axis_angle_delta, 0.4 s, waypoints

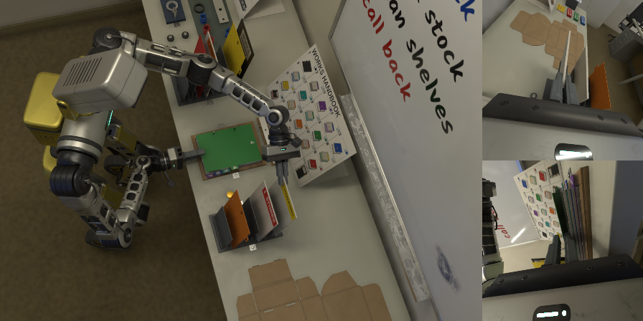R 369 59 46, 91 42 -4, -4 -2 -100, 9. L 654 -68 253, 25 -82 -52, -89 -40 20, 4. Base. Camera 501 -643 1916, 1 35 -94, 99 15 6

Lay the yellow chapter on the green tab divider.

right position: -1.4 -2.1 0.6; rotation: 0.44 -0.88 -0.16 0.3; gripper: 0.9
left position: -0.8 3.5 3.4; gripper: 0.0
base: 0.0 0.0 0.0
